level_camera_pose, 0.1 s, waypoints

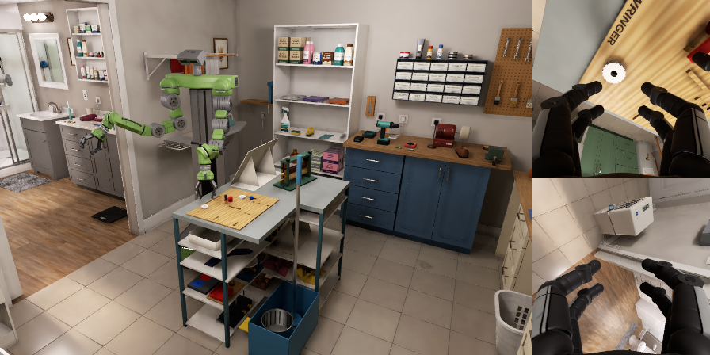R -1140 632 2170, -56 71 -44, -55 -71 -44, 53, tips 19 -34 146, 18 35 146, -18 35 146, -18 -34 146. L -335 810 1842, 3 97 -24, 99 -1 11, 50, tips 19 33 146, 18 -33 147, -18 -32 146, -18 33 146. Base. Camera 896, 0 35 94, 100 -1 0
R215658792444571456445429456053t500500500i500500500m500500500r500500500 L416702710503597476599499511050t500500500i500500500m500500500r500500500 B500500500

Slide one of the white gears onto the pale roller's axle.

R215658792444570456445429457053 L412705708503597474599500513050r500499500 B501500500
